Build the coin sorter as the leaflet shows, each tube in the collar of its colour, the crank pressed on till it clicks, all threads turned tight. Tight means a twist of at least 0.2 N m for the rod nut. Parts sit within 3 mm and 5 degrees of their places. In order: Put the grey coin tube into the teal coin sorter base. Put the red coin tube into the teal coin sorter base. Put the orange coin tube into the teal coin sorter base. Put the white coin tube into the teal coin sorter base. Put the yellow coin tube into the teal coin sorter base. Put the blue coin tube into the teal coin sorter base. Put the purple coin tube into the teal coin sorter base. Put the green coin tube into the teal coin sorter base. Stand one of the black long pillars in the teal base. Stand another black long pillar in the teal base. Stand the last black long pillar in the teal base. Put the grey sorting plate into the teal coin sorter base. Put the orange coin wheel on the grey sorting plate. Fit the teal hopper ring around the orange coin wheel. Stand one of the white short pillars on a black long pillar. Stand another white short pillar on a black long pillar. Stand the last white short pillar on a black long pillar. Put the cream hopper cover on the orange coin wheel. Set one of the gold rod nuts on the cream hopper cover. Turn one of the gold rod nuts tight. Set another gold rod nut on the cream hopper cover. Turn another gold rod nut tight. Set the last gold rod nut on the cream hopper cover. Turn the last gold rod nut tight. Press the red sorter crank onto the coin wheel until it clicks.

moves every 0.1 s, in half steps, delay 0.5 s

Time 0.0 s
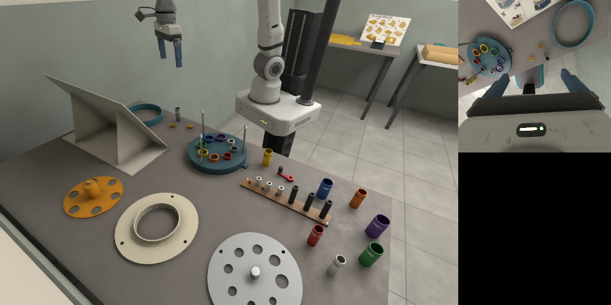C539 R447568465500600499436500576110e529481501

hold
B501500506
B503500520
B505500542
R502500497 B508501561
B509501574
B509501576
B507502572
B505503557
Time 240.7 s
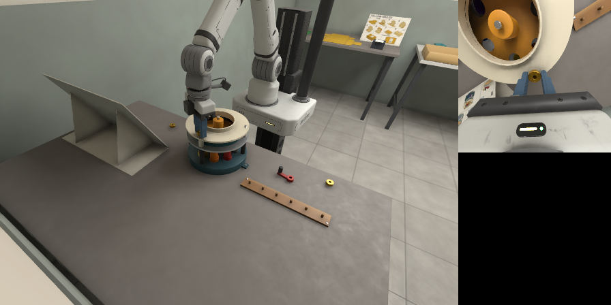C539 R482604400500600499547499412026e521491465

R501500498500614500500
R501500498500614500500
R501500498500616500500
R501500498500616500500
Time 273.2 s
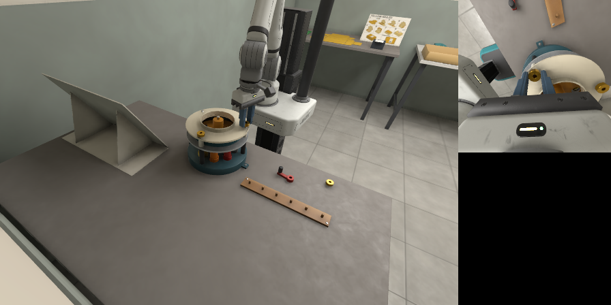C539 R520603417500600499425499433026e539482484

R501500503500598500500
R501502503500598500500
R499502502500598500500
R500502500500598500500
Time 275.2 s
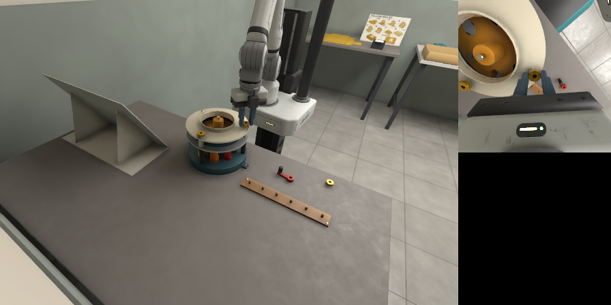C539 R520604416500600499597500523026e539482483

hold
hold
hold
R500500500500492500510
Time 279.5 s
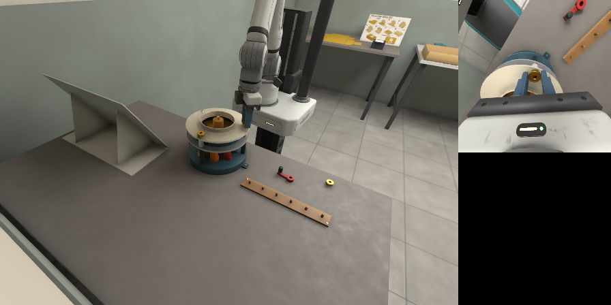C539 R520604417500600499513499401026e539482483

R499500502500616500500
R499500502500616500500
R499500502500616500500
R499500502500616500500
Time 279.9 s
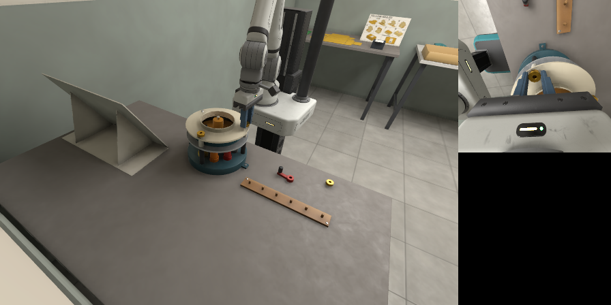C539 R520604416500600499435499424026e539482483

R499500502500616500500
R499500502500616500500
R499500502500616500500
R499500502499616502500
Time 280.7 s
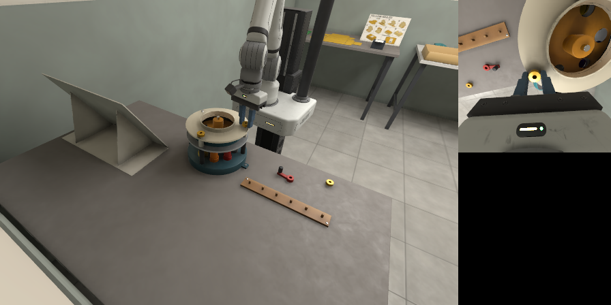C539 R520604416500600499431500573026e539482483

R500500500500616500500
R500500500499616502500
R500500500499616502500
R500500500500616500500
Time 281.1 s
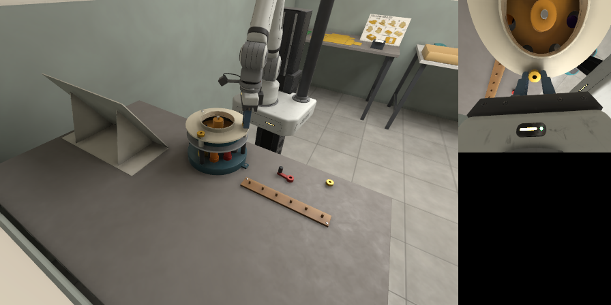C539 R520604417500600500508500600026e539482483

R500500500500608500500
R500500500499568502500
R500500500499526502500
hold
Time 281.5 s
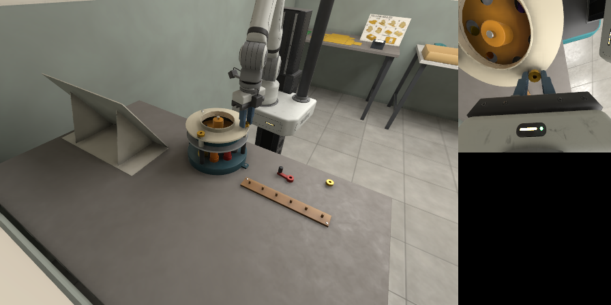C539 R520604417500600500572500569026e539482483

R500500500500500500500
hold
hold
R500500500500454500510
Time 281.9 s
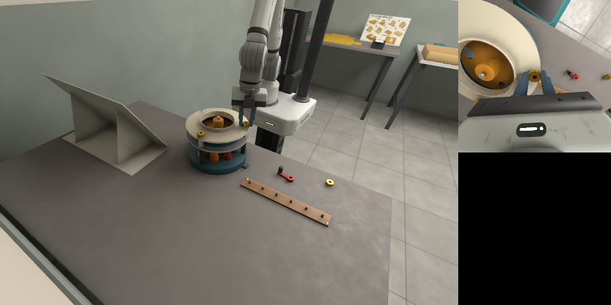C539 R520604417500600499600500495026e539482483

R500500500500408500508
R500500500500386500500
R500500500500384500500
R500500500500384500500
R500500500500384500500
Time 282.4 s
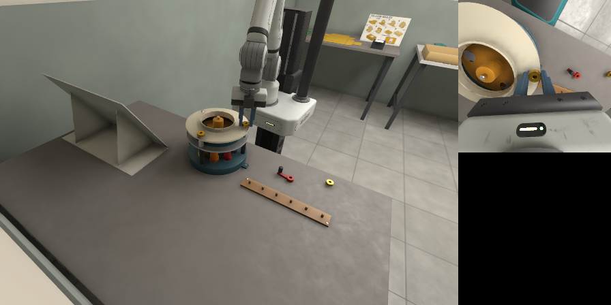C539 R520604417500600499600500493026e539482483

R500500500500384500500
R499498502502384501500
R499498502502386501500
R500500500500386500500
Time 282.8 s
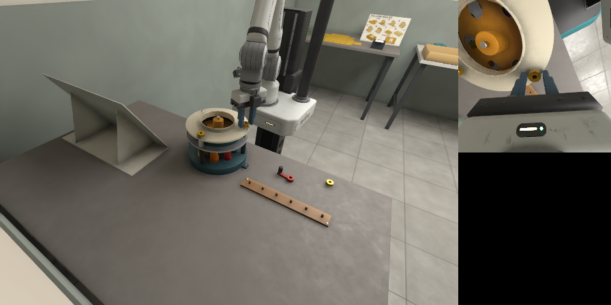C539 R520604417500600499579501562034e539482483

R500500500500384500500
R500500500500384500500
R500500500502384501500
R500500500502384501500
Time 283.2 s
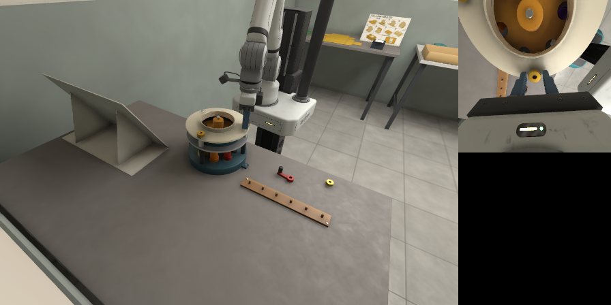C539 R520604417500600499506501600034e539482483

R500500500500384500500
R500500500500386500500
R500500500500386500500
R500500500502384501500
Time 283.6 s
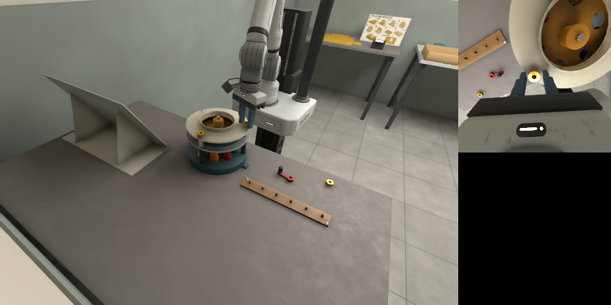C539 R520604417500600499430501572034e539482483

R500498500502384501500
R500498500500384500500
R500500500500384500500
R500500500500386500500
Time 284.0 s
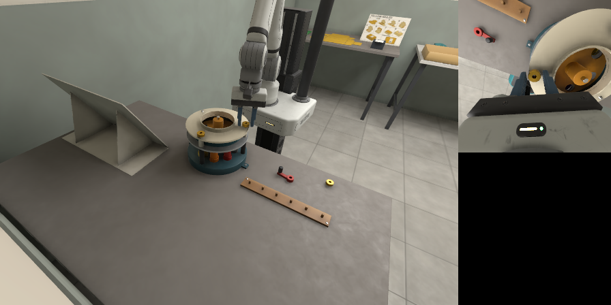C539 R520604417500600499400500497034e539482483

R500500500502386501500
R500500500500384500500
R500500500500384500500
R500500500500384500500
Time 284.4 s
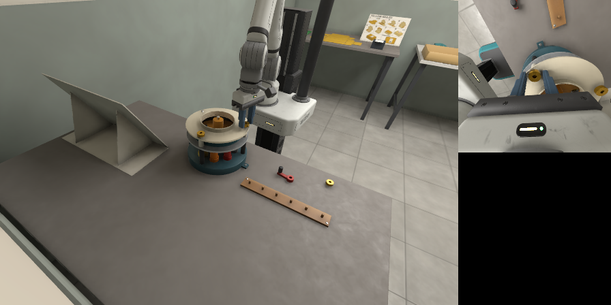C539 R520604417500600499436499423034e539482483

R500500500500384500500
R500500500500400500466
R500500500500478500500
R502500501500562500500
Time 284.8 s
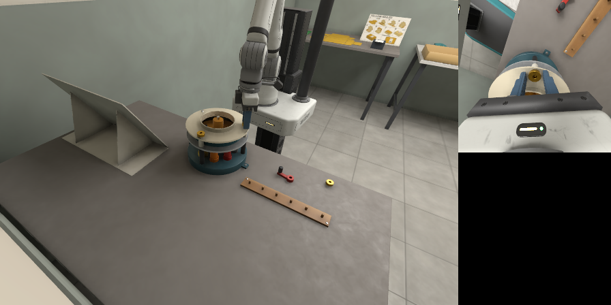C539 R520604417500600499514499401034e539482483

R500500500500606500500
R499500502500616500500
R499498502500616500500
R499498502500616500500
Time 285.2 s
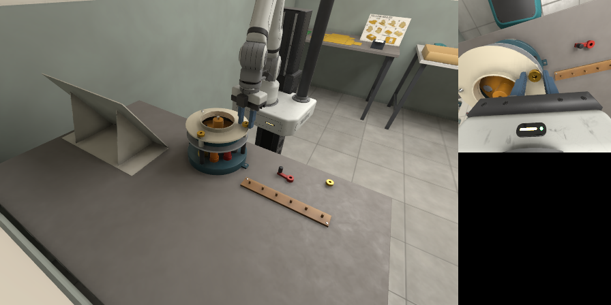C539 R520604417500600499581500441034e539482483

R500498500500616500500
R500498500500616500500
R500498500500616500500
R500498500500616500500
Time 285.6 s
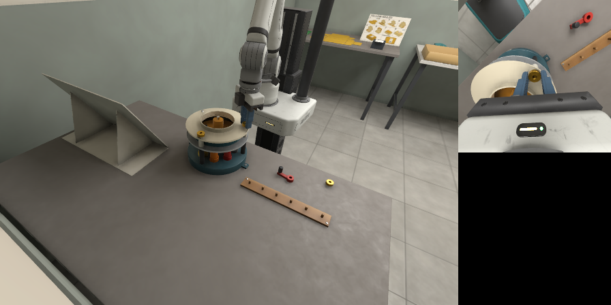C539 R520604417500600499533499406026e539482483

R500498500499614502500
R500498500499614502500
R500498500498616499500
R500498500498616499500
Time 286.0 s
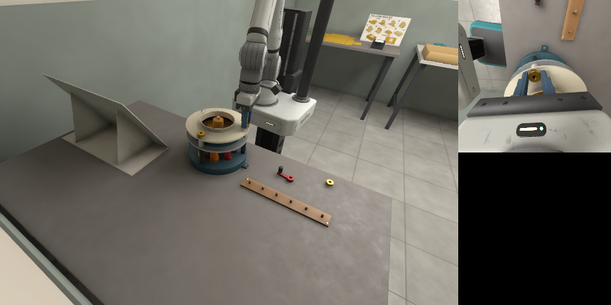C539 R520604417500600499461499408026e539482483

R500498500499616502500
R500498500500616500500
R500498500500616500500
R500500500500614500500
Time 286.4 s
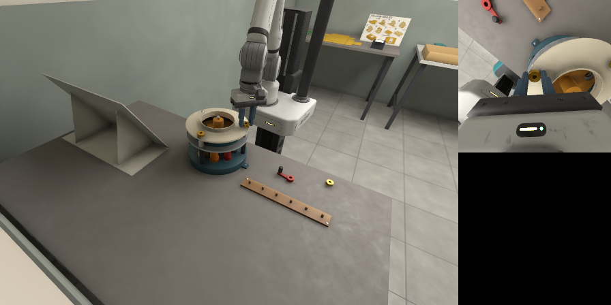C539 R520604417500600500403500476026e539482483

R500500500498614499500
R499500502497616501500
R499500502499616502500
R499500502500616500500
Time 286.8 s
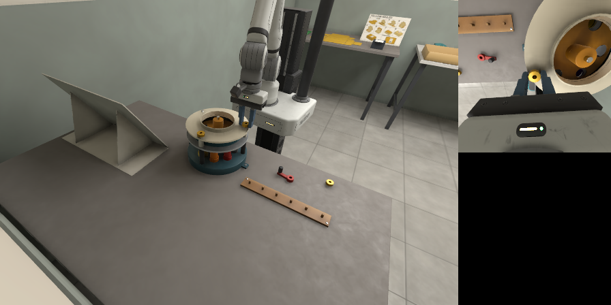C539 R520604417500600499418500557026e539482483

R499500502498616499500
R499498502498616499500
R499498502500616500500
R499498502500614500500
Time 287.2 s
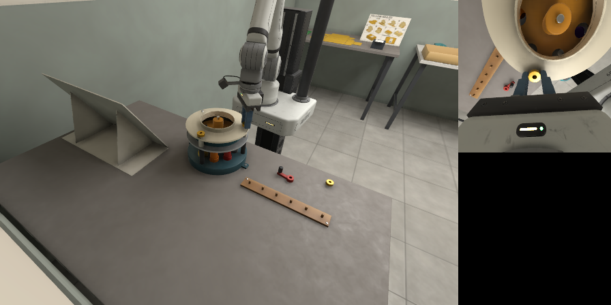C539 R520604417500600499476501597026e539482483

R499500502500614500500
R499500502500608500500
R499498502500570500500
hold
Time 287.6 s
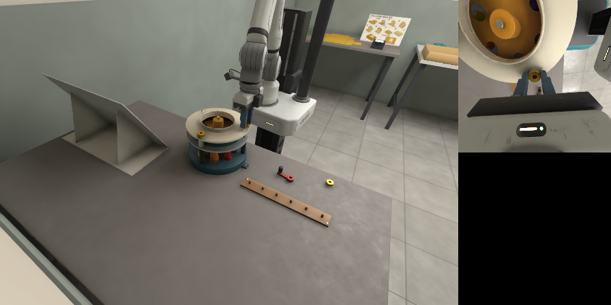C539 R520604417500600499556501583026e539482483

R499498502500504500500
hold
R499498502500492500510
R499498502500454500508
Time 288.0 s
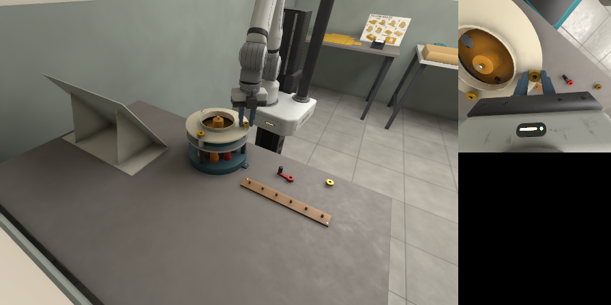C539 R520604416500600499600500505026e539482483

R500498500500410500500
R500498500500388500500
R500500500500384500500
R500500500500384500500
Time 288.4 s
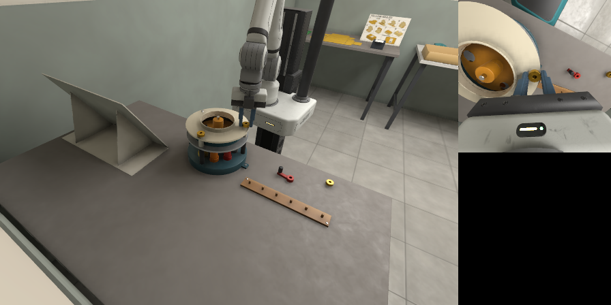C539 R520604416500600499600500493026e539482483

R500500500500384500500
R502500501502384501500
R500500500502384501500
R500500500500386500500
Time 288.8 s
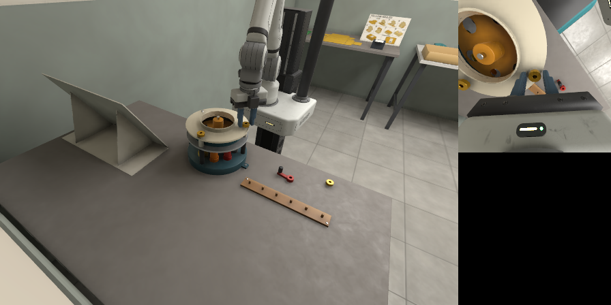C539 R520604417500600499590501544034e539482483

R500500500500386500500
R500500500500384500500
R500500500500384500500
R500500500502386501500
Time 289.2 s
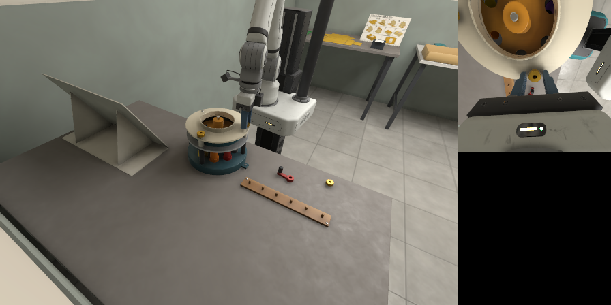C539 R520604416500600499537501593034e539482483

R500500500502386501500
R500500500500384500500
R500500500500384500500
R500498500500384500500
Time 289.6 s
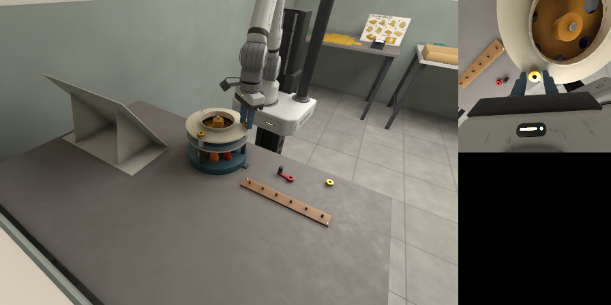C539 R520604417500600499456501590034e539482483

R500498500502386501500
R500500500502386501500
R500500500500384500500
R500500500500384500500
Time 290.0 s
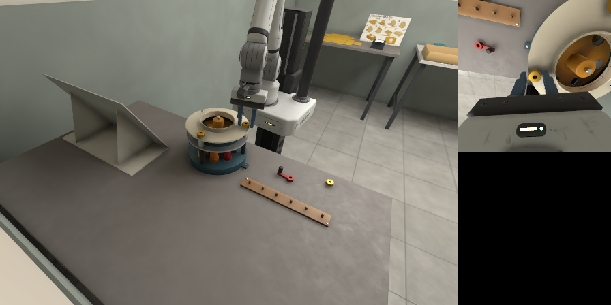C539 R520604416500600499402500517034e539482483

R499500502500386500500
R502500501500386500500
R500500500500384500500
R500498500500384500500
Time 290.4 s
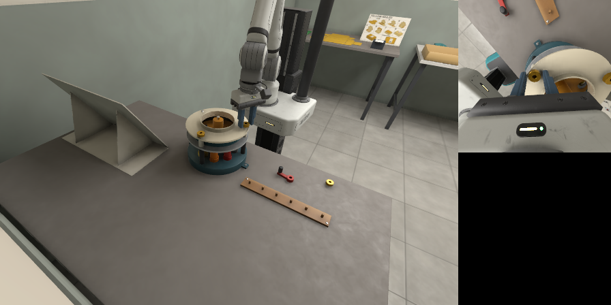C539 R520604416500600499421499439034e539482483

R500500500502384501500
R500500500500386500500
R500500500500400500466
R499498502500478500500
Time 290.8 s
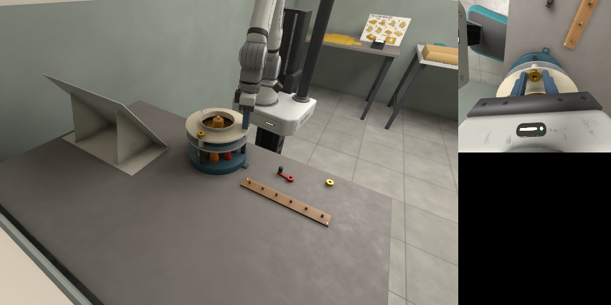C539 R520604417500600499492499400034e539482483

R500500500500562500500
R500500500500606500500
R500500500500614500500
R500500500500616500500
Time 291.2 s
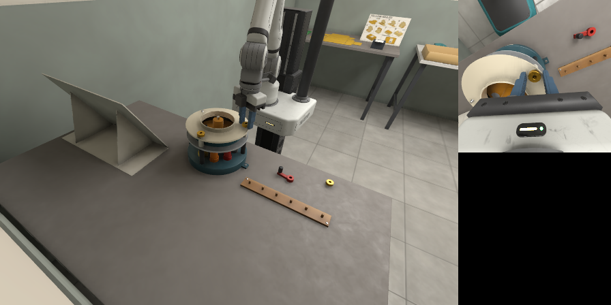C539 R520604417500600500561500421034e539482483

R500500500499616502500
R500500500499616502500
R500500500498616499500
R500500500498616499500
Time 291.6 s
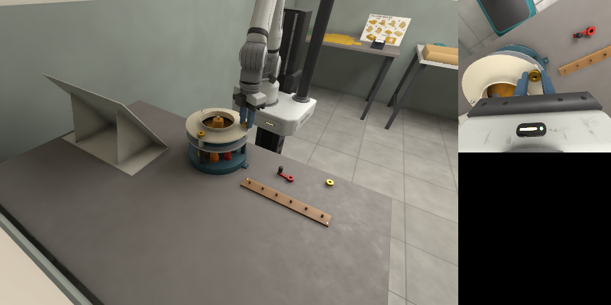C539 R520604417500600499560500420026e539482483

R500500500500616500500
R500500500500614500500
R500500500500614500500
R500500500500616500500
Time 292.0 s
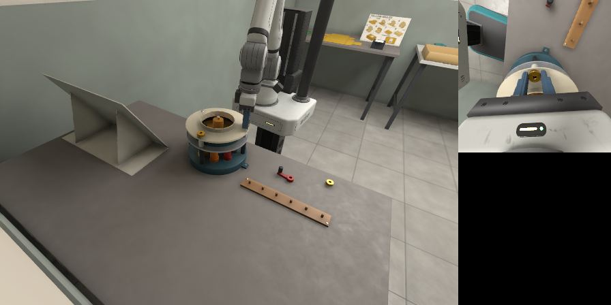C539 R520604417499600500471499404026e539482483

R500500500499616502500
R500500500499616502500
R500500500500616500500
R500500500500616500500
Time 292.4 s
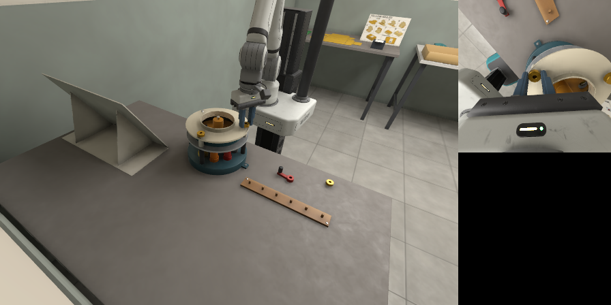C539 R520604416500600499410500457026e539482483

R500500500500614500500
R500500500500614500500
R500500500500616500500
R500500500499616502500
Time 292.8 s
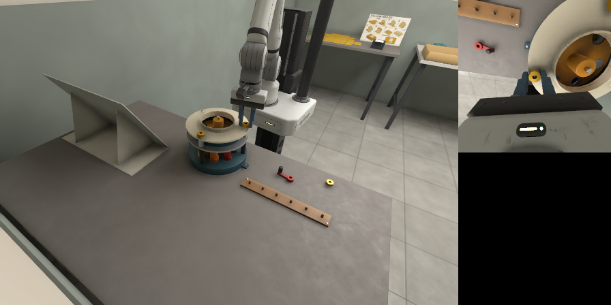C539 R520604416500600499404500529026e539482483

R500500500499616502500
R500500500498616499500
R500500500498616499500
R500500500497616501500
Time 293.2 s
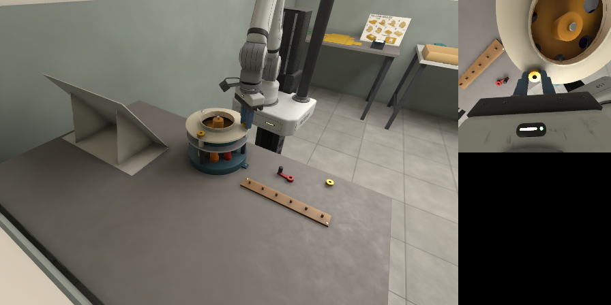C539 R520604417500600500466500594026e539482483

R500500500499614502500
R500500500499614502500
R500500500500608500500
R500500500500570500500
